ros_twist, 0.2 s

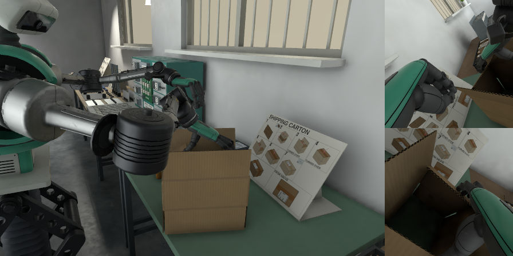R 513 -173 221, -1 -1 -100, 94 -35 0, 96, tips 15 -36 106, 21 130 107, 4 130 108, -12 131 104, -30 123 86. L 571 6 349, 19 -46 -87, -35 79 -50, 0, tips 14 -46 121, 22 -54 126, 4 -51 125, -12 -51 122, -28 -53 109. Base. Camera 104 -823 574, 46 83 -31, 88 -48 1

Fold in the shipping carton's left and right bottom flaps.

right_twist: {linear: {x: 0.002, y: 0.005, z: -0.183}, angular: {x: -0.01, y: -0.01, z: -0.02}}
right_gripper: {position: 0.096}
right_thumb: {thumb_x: 0.000, thumb_y: 0.000, thumb_z: 0.000}
right_index: {index_x: 0.000, index_y: 0.000, index_z: 0.000}
right_middle: {middle_x: 0.000, middle_y: 0.000, middle_z: 0.000}
right_ring: {ring_x: 0.000, ring_y: 0.000, ring_z: 0.000}
right_little: {little_x: 0.000, little_y: 0.000, little_z: 0.000}
left_twist: {linear: {x: 0.004, y: 0.003, z: -0.002}, angular: {x: 0.00, y: 0.00, z: -0.02}}
left_gripper: {position: 0.000}
left_thumb: {thumb_x: 0.000, thumb_y: 0.000, thumb_z: 0.000}
left_index: {index_x: 0.000, index_y: 0.000, index_z: 0.000}
left_middle: {middle_x: 0.000, middle_y: 0.000, middle_z: 0.000}
left_ring: {ring_x: 0.000, ring_y: 0.000, ring_z: 0.000}
left_little: {little_x: 0.000, little_y: 0.000, little_z: 0.000}
cmd_vel: {linear: {x: 0.000, y: 0.000}, angular: {z: 0.00}}
